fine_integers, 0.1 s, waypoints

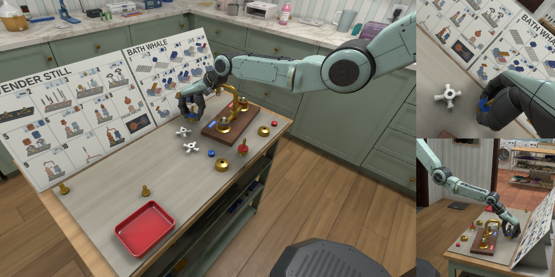R 799 61 40, 0 0 -100, 98 19 0, 28, tips 19 32 149, 31 78 149, 8 79 149, -13 52 68. Base. Camera 264 590 561, 49 -58 -65, -74 -67 4
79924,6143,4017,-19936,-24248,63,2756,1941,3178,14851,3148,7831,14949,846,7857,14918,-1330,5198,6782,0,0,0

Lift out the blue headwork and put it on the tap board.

79900,6133,4057,-19937,-24262,66,1335,2101,4906,14365,2990,6882,14675,807,6980,14611,-1327,5113,6820,1,0,0
